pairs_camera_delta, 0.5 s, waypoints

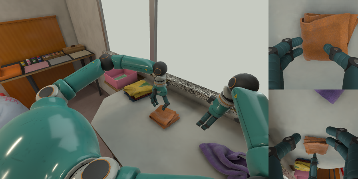R 310 133 590, -9 62 78, -69 53 -50, 49, tips 0 -33 145, 12 32 146, -12 33 146. L 148 95 785, 10 84 54, 64 36 -68, 40, tips 0 29 145, 12 -28 146, -12 -28 146. Base. Camera 598, -8 -83 -56

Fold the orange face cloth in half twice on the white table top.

R: position x=+0 y=+0 z=+0 rotation rx=-0.1 ry=+0.1 rz=+0.0 grip=+1 index index_x=+0 index_y=+0 index_z=+0 middle middle_x=+0 middle_y=+0 middle_z=+0 | L: position x=+39 y=+5 z=-18 rotation rx=+1.8 ry=-1.0 rz=+1.1 grip=-7 thumb thumb_x=+0 thumb_y=-3 thumb_z=+0 index index_x=+0 index_y=+4 index_z=+0 middle middle_x=+0 middle_y=+4 middle_z=-1 | base forward=+0 left=+0 turn_left=+0.0
